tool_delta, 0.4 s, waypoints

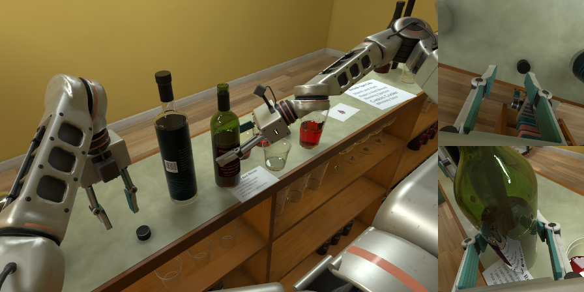R -17 455 612, -86 49 -9, -10 0 99, 72. L -241 463 415, 1 100 -1, 74 0 68, 52. Camera 568, -3 59 81, 100 5 0

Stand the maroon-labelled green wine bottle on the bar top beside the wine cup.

R528500484500500500490 L499500500500500499500
